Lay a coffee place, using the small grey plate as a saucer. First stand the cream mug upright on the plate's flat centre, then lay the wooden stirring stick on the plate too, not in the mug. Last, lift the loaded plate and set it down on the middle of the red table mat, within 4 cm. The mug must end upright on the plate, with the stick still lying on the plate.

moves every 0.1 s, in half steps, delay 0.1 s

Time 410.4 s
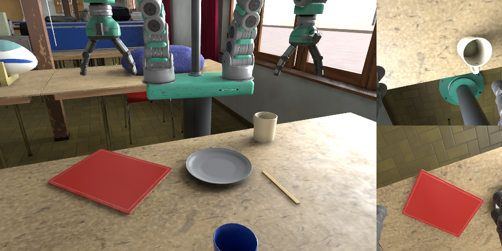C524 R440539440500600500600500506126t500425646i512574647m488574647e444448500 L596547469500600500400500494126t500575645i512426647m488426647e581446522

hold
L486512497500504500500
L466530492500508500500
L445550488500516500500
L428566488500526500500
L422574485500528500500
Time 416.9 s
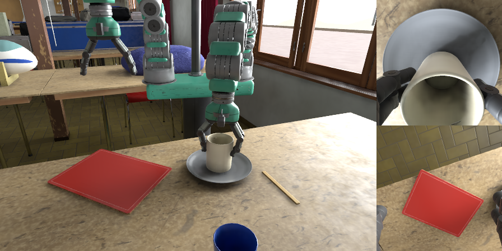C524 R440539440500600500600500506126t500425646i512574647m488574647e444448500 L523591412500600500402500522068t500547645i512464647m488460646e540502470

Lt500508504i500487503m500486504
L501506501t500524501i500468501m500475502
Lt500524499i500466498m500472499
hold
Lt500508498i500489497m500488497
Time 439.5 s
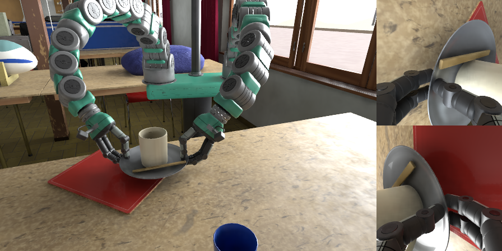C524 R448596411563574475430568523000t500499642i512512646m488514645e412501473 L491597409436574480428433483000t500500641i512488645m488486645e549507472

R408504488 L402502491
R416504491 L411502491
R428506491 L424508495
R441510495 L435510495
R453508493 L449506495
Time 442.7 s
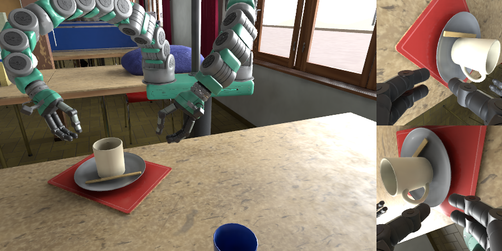C524 R412580425563574477430567525023t500480645i512519647m488521647e391493488 L483581420435574482429433480023t500520646i512481647m488480647e544491481

hold
hold
hold
hold
hold
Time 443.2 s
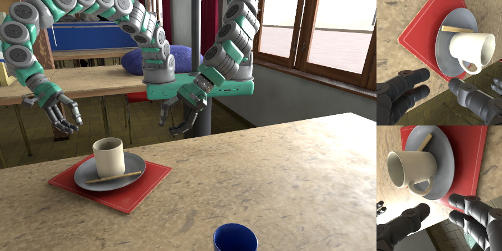C524 R412577427563574477430567525022t500480645i512519647m488519647e390490490 L485577423435574483428433480022t500520646i512481647m488481647e546487483

hold
hold
hold
hold
hold
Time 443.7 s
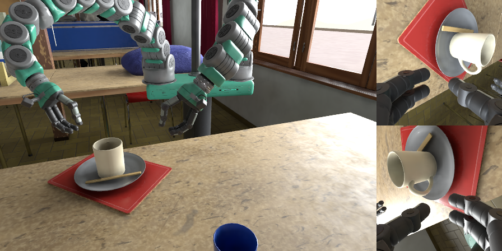C524 R412577427563574477430567525022t500480645i512519647m488519647e390490490 L485577423435574483428433480022t500520646i512481647m488481647e546488483

hold
hold
hold
hold
hold
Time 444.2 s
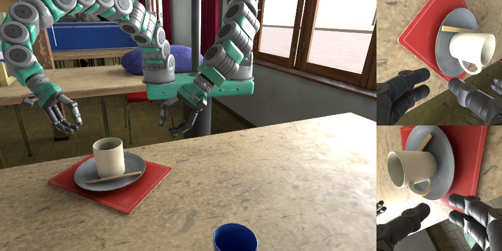C524 R412577427563574477430567525022t500480645i512519647m488519647e390490490 L485577422435574483428433480022t500520646i512481647m488481647e546488483

done
